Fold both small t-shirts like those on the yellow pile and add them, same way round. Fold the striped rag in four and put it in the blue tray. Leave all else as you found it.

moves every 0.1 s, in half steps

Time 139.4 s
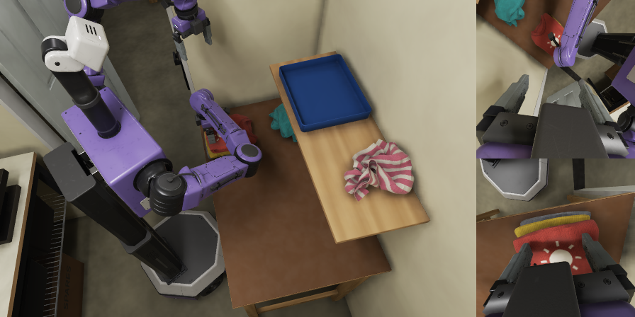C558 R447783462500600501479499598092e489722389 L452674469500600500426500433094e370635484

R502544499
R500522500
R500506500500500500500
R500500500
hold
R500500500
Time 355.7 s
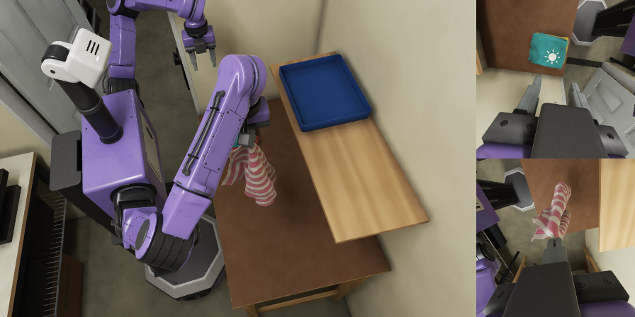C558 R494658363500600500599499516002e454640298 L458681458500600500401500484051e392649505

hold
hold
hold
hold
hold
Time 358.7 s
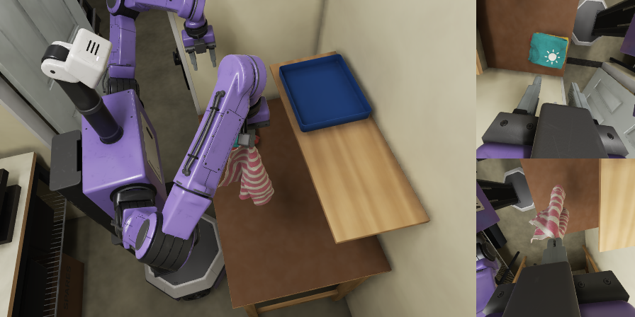C558 R494658363500600500599499516002e454640298 L458681458500600500401500484051e392649505

hold
hold
hold
hold
hold
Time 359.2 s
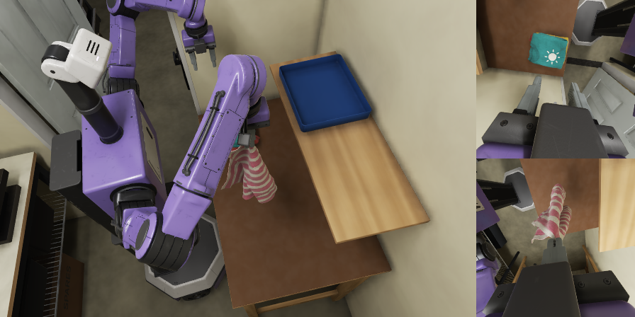C558 R494658363500600500599499516002e454640298 L458681458500600500401500484051e392649505

hold
hold
hold
hold
hold
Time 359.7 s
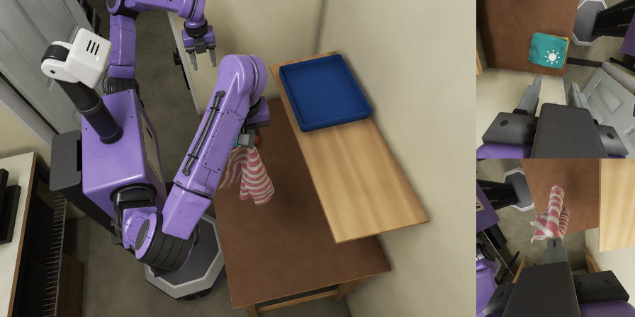C558 R494658363500600500599499516002e454640298 L458681458500600500401500484051e392649505

hold
hold
hold
hold
hold
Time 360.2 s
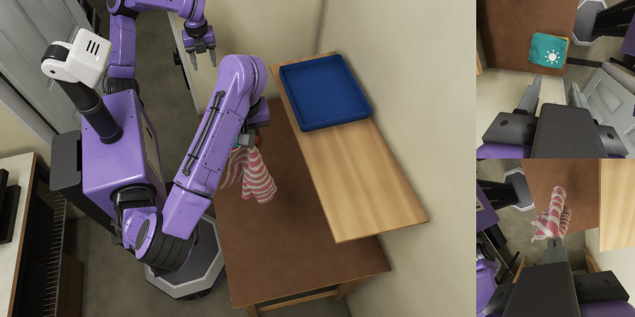C558 R494658363500600500599499516002e454640298 L458681458500600500401500484051e392649505

hold
hold
hold
hold
hold
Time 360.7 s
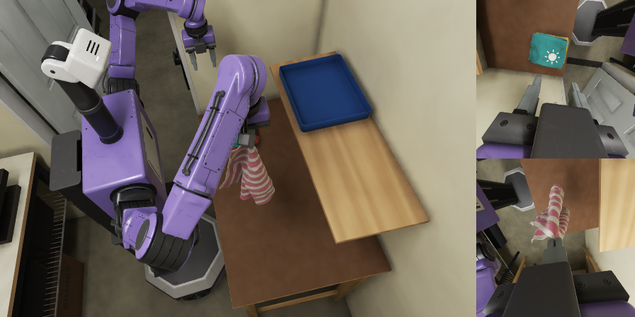C558 R494658363500600500599499516002e454640298 L458681458500600500401500484051e392649505

hold
hold
hold
hold
hold
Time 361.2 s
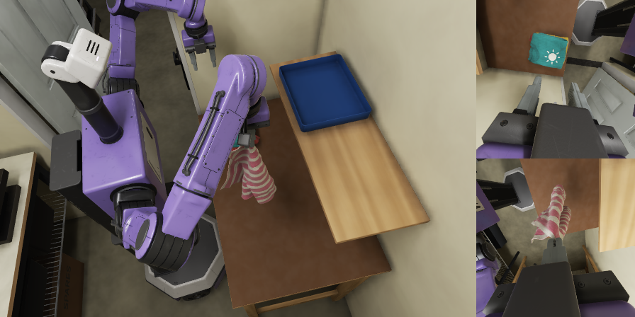C558 R494658363500600500599499516002e454640298 L458681458500600500401500484051e392649505

hold
hold
hold
hold
hold
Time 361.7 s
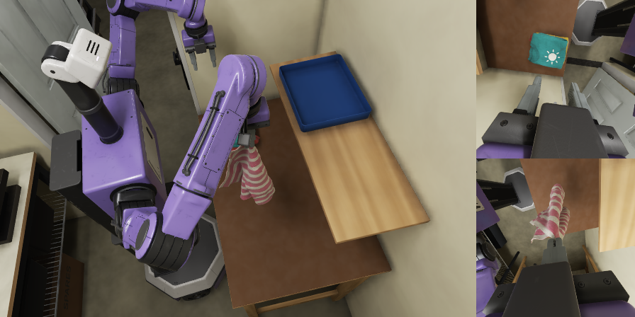C558 R494658363500600500599499516002e454640298 L458681458500600500401500484051e392649505

hold
hold
hold
hold
hold
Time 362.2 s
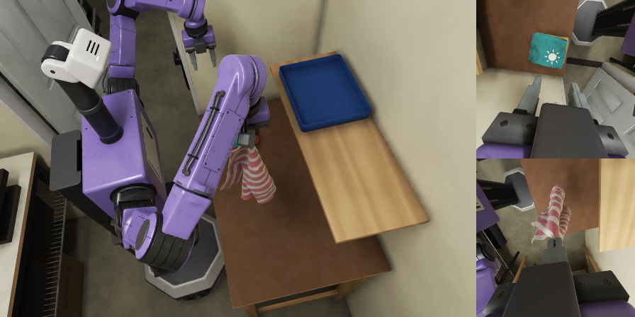C558 R494658363500600500599499516002e454640298 L458681458500600500401500484051e392649505

hold
hold
hold
hold
hold
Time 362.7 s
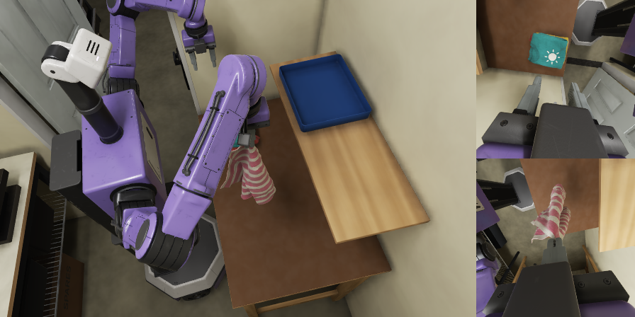C558 R494658363500600500599499516002e454640298 L458681458500600500401500484051e392649505

hold
hold
hold
hold
hold
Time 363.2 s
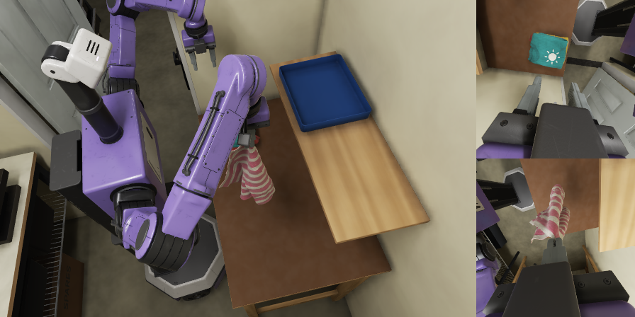C558 R494658363500600500599499516002e454640298 L458681458500600500401500484051e392649505

hold
hold
hold
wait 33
R499500498500504500500 L505500493
R501500497500508500500 L510498485
